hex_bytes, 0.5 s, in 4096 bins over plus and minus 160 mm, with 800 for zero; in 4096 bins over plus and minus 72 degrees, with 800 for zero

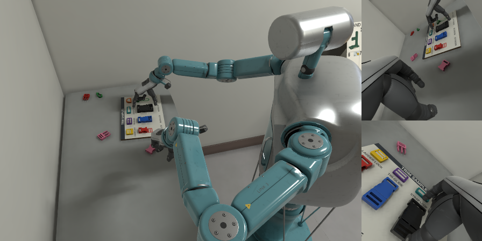R -156 810 1001, 0 100 0, -99 0 -16, 61, tips 15 -5 124, 15 98 126, 6 43 74. L -44 699 598, 0 100 0, 70 0 -71, 25, tips 15 -19 124, 15 -75 126, 7 -43 74. Base. Camera 852, 1 67 74, 100 -2 0

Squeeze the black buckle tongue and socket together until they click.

7F88018898008008005EA800800800800800800800800800800800800800800800BCF800800800800800800800800800800800800
